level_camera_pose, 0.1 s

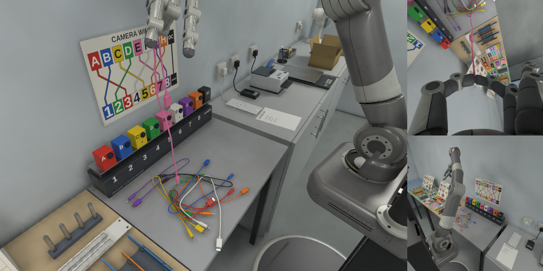R -93 122 492, -35 90 -24, 41 -8 -91, 0, tips 0 -12 159, 30 108 170, 0 8 161, -30 94 177. Base. Camera 1558, 0 60 80, 100 -1 0
R477530373465590476541492409000t500500500i500500500m500500500r500500500 B500500500

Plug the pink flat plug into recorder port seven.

R477530373465590475541492409000t500511493i500499501m500483489r500501499
